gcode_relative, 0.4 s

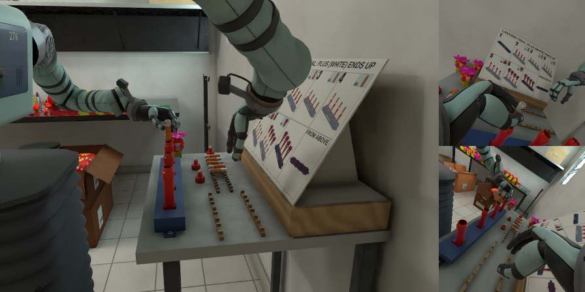R 520 -70 932, -24 1 -97, 4 100 0, 30, tips 13 18 105, 18 60 105, 4 61 105. L 390 156 937, 25 -91 -33, -96 -28 6, 10, tips 13 -26 104, 18 -49 105, 4 -49 105. Base. Camera 405 -629 1107, 14 95 -28, 99 -15 0

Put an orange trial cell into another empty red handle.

T1 G91 G1 X0.0 Y0.0 Z0.0 A0.0 B0.0 C0.0 S30.3
T2 G91 G1 X-0.9 Y0.2 Z-9.1 A0.8 B0.0 C0.0 S0.0
